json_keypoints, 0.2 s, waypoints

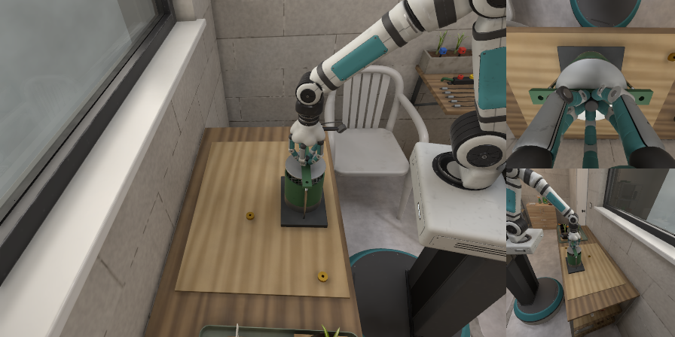R 481 -27 230, 0 0 -100, 67 74 0, 14, tips 0 -15 146, 16 -6 147, 9 13 146, -9 11 147, -13 -4 146. Base. Camera 411 694 903, 23 -67 -70, -96 -27 -6
{"arm": {"points": [481.6, -26.9, 349.6, 469.9, -39.8, 229.6, 492.9, -14.2, 229.6], "thumb": [0.0, -15.2, 146.5], "index": [16.1, -5.5, 146.6], "middle": [9.4, 13.3, 146.1], "ring": [-8.5, 11.3, 146.8], "little": [-13.2, -4.0, 145.7]}, "base": [0.0, 0.0, 0.000]}

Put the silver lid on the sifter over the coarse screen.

{"arm": {"points": [482.1, -27.0, 344.3, 468.8, -41.8, 224.3, 495.1, -12.5, 224.2], "thumb": [0.0, 10.6, 129.0], "index": [-18.0, 6.4, 118.6], "middle": [-10.7, -15.5, 119.2], "ring": [13.7, -18.4, 117.5], "little": [17.8, 4.9, 120.7]}, "base": [0.0, -0.2, 0.000]}
